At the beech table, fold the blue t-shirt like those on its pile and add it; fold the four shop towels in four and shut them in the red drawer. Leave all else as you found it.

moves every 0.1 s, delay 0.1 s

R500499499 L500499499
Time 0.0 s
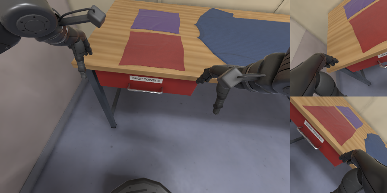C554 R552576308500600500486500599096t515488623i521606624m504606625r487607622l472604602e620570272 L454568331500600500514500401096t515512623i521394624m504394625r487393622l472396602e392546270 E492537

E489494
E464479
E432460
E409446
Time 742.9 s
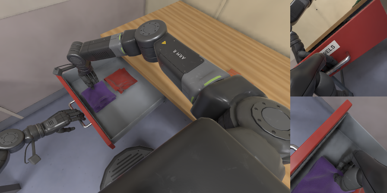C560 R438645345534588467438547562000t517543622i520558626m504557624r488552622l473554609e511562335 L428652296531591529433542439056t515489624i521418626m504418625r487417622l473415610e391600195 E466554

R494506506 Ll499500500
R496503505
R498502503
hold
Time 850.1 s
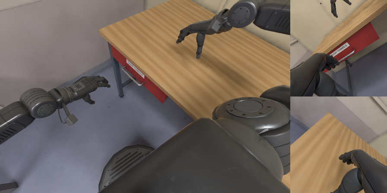C561 R554590363500600500439500579096t515488623i521606624m503606625r488607622l472604603e620523288 L458624319524593529440538430086t515504624i521402626m504403625r488402622l472402606e384580228 E466554

L494494493499499500500
L495495495m500499500
L496496495
L497497497
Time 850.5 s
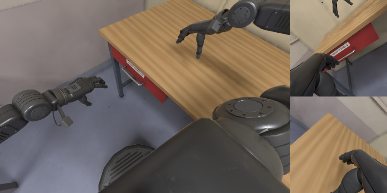C561 R554590363500600500439500579096t515488623i521606624m503606625r488607622l472604603e620523288 L456622317523593529441537428089t515505624i521401626m504401625r487401622l473402606e383579225 E466554

L497498498
hold
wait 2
E494497
E473489
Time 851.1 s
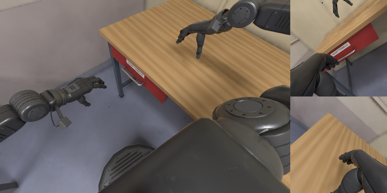C561 R554590363500600500439500579096t515488623i521606624m503606625r488607622l472604603e620523288 L455622316523593529441537428089t515505624i521401626m504401625r487401622l473402606e382578224 E466554

E441477
L500499499 E407464
E381454
E369449
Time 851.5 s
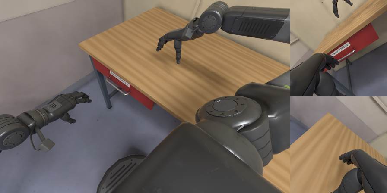C555 R527591370500600500424500565096t515488623i521606624m503606625r488607622l472604603e606525309 L439623305517593533457537418089t515505624i521401626m504401625r487401622l473402606e386580199 E454550

E372451
E391458
E423470
hold
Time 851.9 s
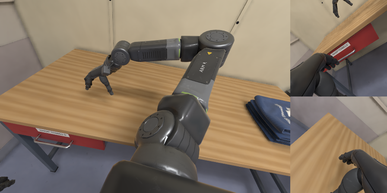C541 R459596364500600500402500521096t515488623i521606624m503606625r488607622l472604603e557530349 L412628265500593537501537407089t515505624i521401626m504401625r487401622l473402606e416585147 E426539

hold
hold
hold
hold
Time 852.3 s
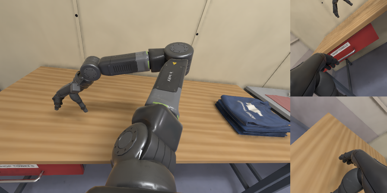C535 R433598352500600500400500501096t515488623i521606624m503606625r488607622l472604603e532532357 L407630246492593536519537409089t515505624i521401626m504401625r487401622l473402606e434587131 E414534

hold
hold
hold
hold
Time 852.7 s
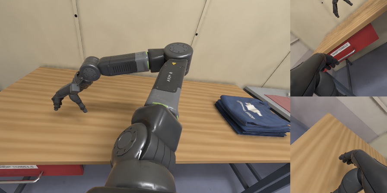C535 R432598352500600500400500501096t515488623i521606624m503606625r488607622l472604603e532532357 L407630246492593536520537409089t515505624i521401626m504401625r487401622l473402606e434587131 E414534

hold
hold
hold
hold
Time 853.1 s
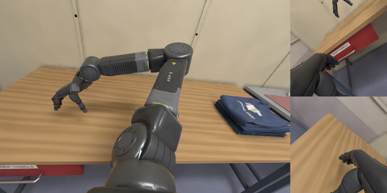C535 R432598352500600500400500501096t515488623i521606624m503606625r488607622l472604603e532532357 L407630246492593536520537409089t515505624i521401626m504401625r487401622l473402606e434587131 E414534

done
